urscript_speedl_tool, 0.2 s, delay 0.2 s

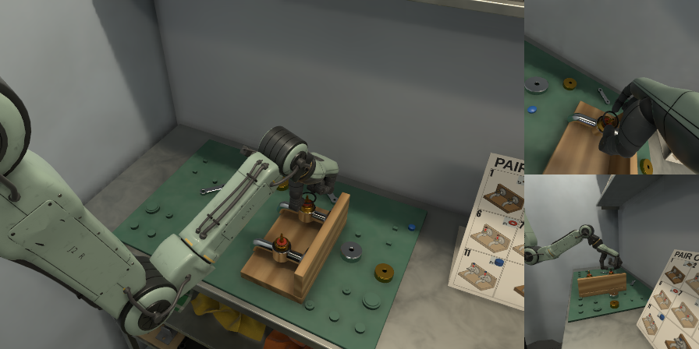R 83 725 726, 0 100 0, 63 0 78, 19, tips 23 30 129, 23 82 131, 8 54 75, -13 51 67. Base. Camera 841, -2 66 75, 100 3 0

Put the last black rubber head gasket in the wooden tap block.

speedl(in_tool([0.001, -0.003, 0.039, -0.03, -0.01, 0.00]), a=5)
rq_move(246)
set_thumb([0.000, 0.000, 0.000])
set_index([0.000, 0.000, 0.000])
set_middle([0.000, 0.000, 0.000])
set_ring([0.000, 0.000, 0.000])
set_base([0.000, 0.000, 0.00])
